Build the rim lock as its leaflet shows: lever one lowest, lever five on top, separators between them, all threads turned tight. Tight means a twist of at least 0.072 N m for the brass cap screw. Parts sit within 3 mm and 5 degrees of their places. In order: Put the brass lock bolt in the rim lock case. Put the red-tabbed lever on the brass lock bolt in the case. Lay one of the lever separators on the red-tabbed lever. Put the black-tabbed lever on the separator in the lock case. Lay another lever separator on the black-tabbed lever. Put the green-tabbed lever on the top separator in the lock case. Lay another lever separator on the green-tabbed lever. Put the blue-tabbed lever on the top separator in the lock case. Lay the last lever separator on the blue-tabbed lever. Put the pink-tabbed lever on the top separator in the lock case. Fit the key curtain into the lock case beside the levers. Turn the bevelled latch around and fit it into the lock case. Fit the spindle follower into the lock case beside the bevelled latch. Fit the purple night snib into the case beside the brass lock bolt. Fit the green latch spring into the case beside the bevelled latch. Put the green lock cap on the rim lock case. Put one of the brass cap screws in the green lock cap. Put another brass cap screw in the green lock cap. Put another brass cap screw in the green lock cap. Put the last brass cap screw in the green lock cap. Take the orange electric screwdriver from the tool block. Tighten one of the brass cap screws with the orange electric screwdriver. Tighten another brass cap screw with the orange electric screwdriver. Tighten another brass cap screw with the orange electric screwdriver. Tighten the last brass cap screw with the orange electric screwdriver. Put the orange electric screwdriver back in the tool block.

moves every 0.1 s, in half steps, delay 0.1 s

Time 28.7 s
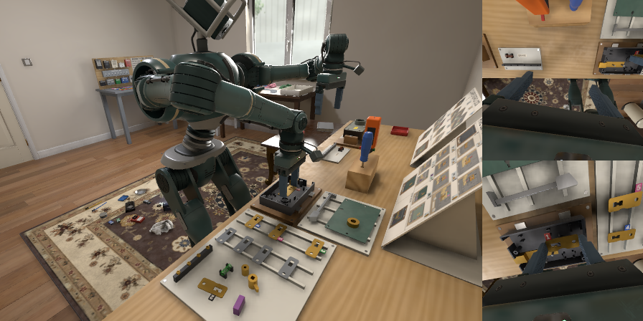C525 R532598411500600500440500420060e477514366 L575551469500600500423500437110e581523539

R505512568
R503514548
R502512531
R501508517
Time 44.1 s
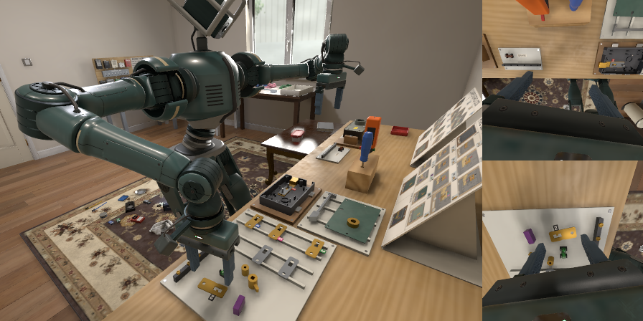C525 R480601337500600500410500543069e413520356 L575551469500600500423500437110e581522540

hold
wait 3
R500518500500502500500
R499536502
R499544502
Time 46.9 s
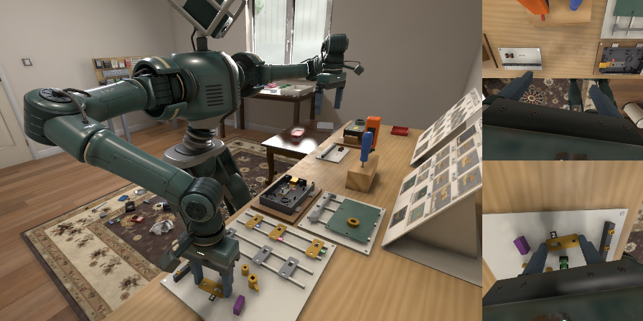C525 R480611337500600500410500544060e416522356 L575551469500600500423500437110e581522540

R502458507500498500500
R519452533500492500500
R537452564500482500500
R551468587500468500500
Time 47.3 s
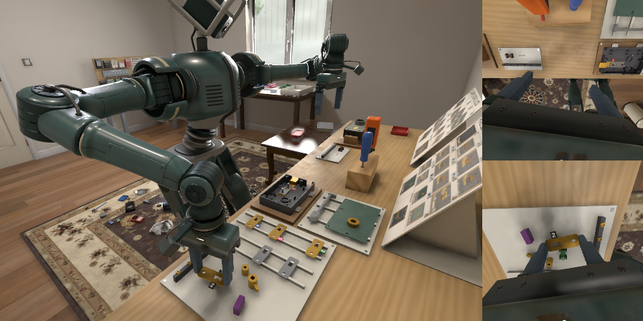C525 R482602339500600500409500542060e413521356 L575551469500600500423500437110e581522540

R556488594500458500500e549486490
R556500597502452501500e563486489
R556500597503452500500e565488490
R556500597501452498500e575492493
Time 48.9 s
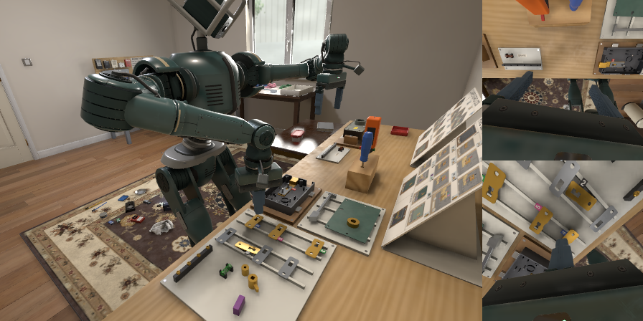C525 R507598383500600501404500473000e443516354 L575551469500600500423500437110e581522540

R500508445500464500540
R500508445500462500540
R502506446500462500540
R502506446500462500540
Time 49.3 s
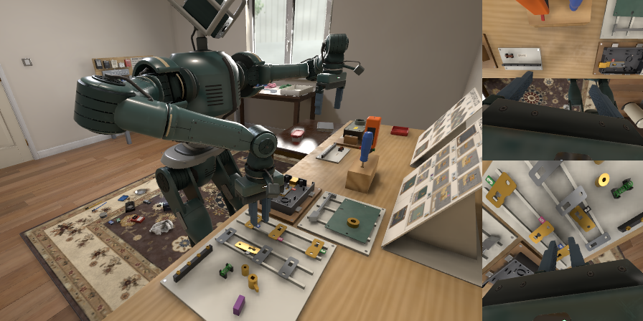C525 R508599373500600500413500450027e440518354 L575551469500600500423500437110e581522540

R502506446498462499532
R501506448498462499500
R500506457500470500500
R501504469500478500500
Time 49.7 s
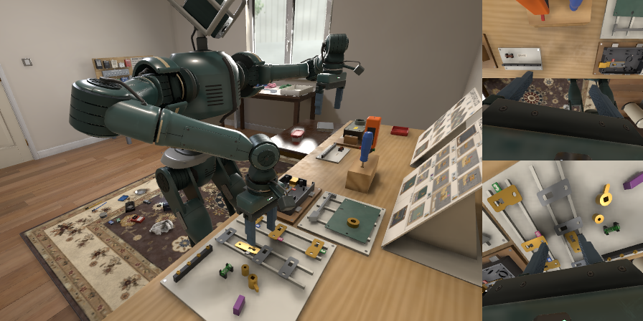C525 R508601362500600500430500428063e438519353 L575551469500600500423500437110e581522540

R500502482500486500500
R501502490
R501502496500498500500
hold
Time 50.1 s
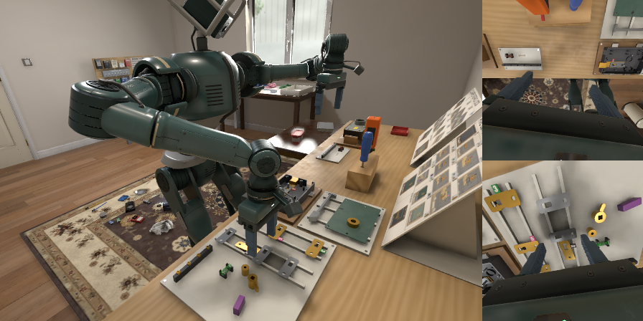C525 R508601357500600501439500421068e438519353 L575551469500600500423500437110e581522540

hold
hold
hold
R500514500
R500528500e513504501
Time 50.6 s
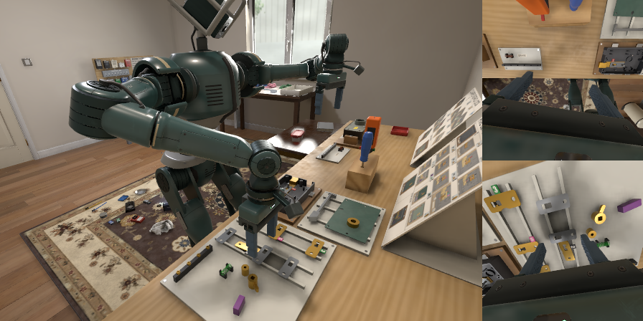C525 R508602357500600500439500421068e438519353 L575551469500600500423500437110e581522540

R500534500
R500528500498498499500
R498522499
R500512500500500500500
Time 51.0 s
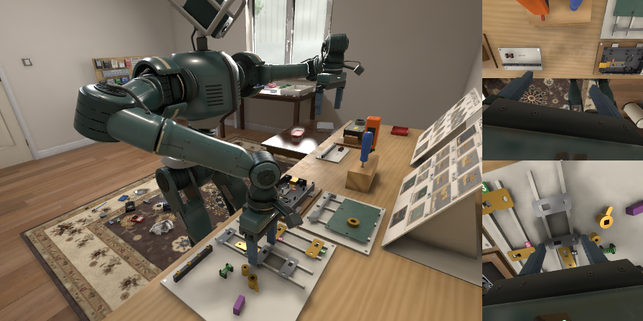C525 R508608357500600500440500420068e440521353 L575551469500600500423500437110e581522540

hold
hold
R500500500500500500460
R500500500500500500460
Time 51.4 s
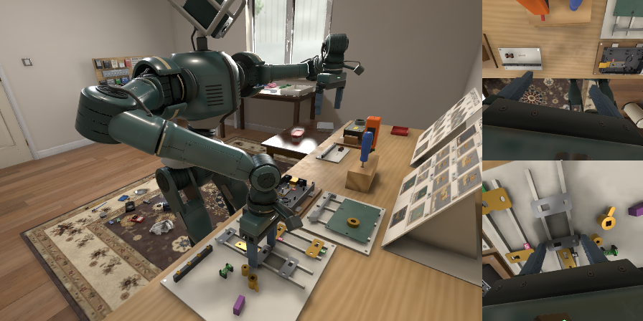C525 R508609357500600500440500420067e440522353 L575551469500600500423500437110e581522540

R500500500500500500460
R500500500500500500490
R500500500500500500490
R500500500500500500490
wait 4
R503494497
R508490494
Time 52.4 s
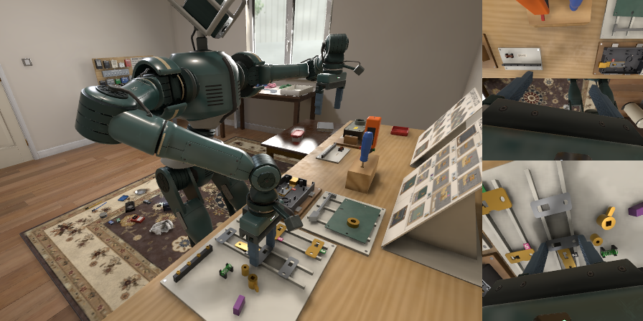C525 R508609357500600500440500420059e440522353 L575551469500600500423500437110e581522540

R515492489
R520496486
R522500484
R520502486
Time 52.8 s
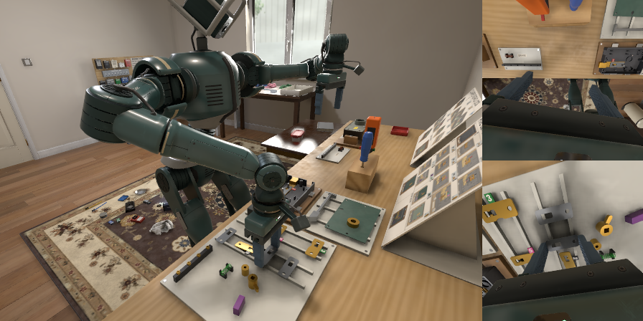C525 R511608354500600500440500420059e442521354 L575551469500600500423500437110e581522540

R512508489
R504510495
hold
hold
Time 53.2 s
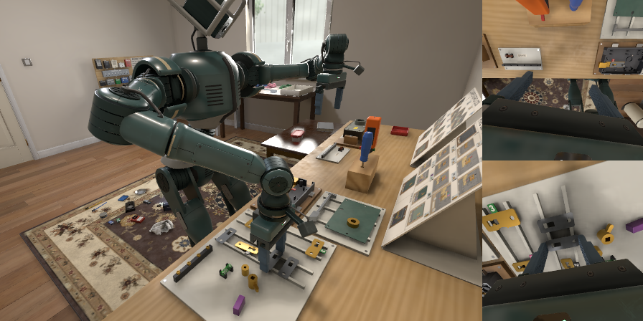C525 R513609353500600500440500420059e445522354 L575551469500600500423500437110e581522540

hold
R500500500500500500510
R500500500500500500509
hold
hold
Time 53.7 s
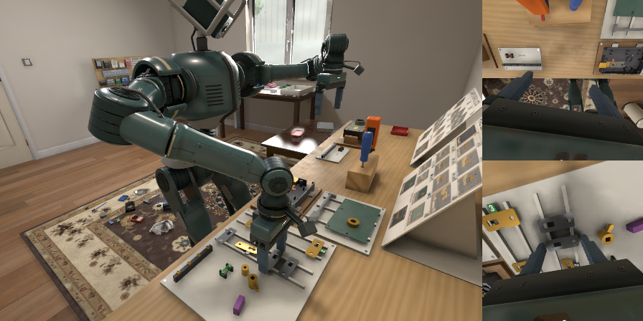C525 R513609353500600500440500420068e445522354 L575551469500600500423500437110e581522540

R500492500
R500478500
R500462500
R500450500
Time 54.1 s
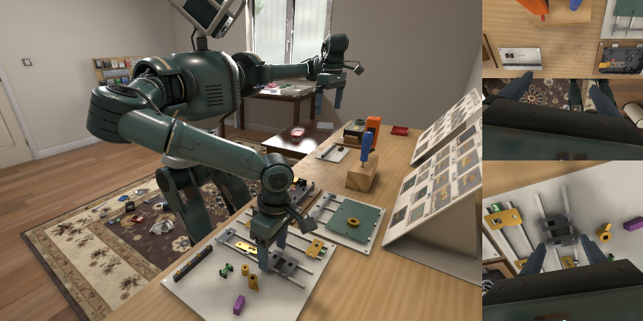C525 R513606353500600500440500420068e444522354 L575551469500600500423500437110e581522540

R496454505498518499500
R484472515495550496500
R476488521490576494500e472484499
R473498525488586495500
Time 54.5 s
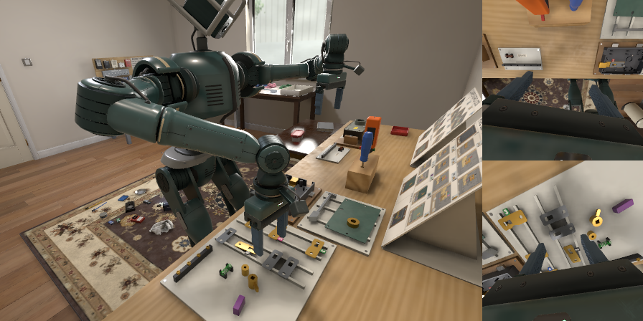C525 R511598355502600497423500437068e440518353 L575551469500600500423500437110e581522540

R475500526488588495500
R471502525487590497500
R468500525486592498500
R468498525486592501500e510494501
